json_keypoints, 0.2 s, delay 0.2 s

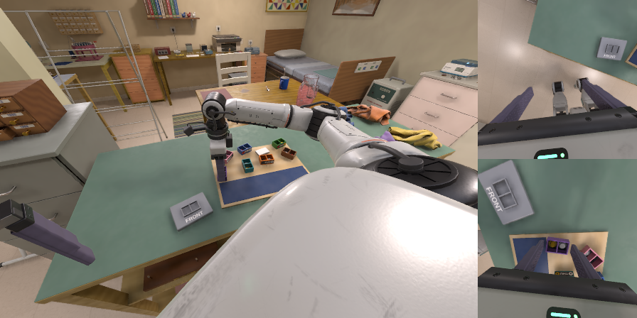R 451 -329 45, 0 0 -100, 73 -69 0, 70. L 350 106 225, 0 0 -100, 0 -100 0, 128. Base. Head -48 43. Camera 125 -62 496, 48 -54 -68, -75 -66 0
{"right": {"points": [451.1, -329.0, 164.9, 418.4, -298.5, 44.8, 483.8, -360.1, 45.0]}, "left": {"points": [349.9, 106.1, 345.0, 349.9, 32.0, 225.0, 349.8, 180.0, 224.9]}, "base": [0.0, 0.0, 0.000], "head": [-0.844, 0.754]}

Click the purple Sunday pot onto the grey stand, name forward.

{"right": {"points": [451.5, -328.3, 149.2, 426.6, -305.3, 29.2, 475.9, -351.8, 29.2]}, "left": {"points": [350.1, 106.1, 344.7, 350.1, 32.1, 224.8, 350.0, 180.1, 224.7]}, "base": [-0.1, 0.0, 0.000], "head": [-0.843, 0.754]}
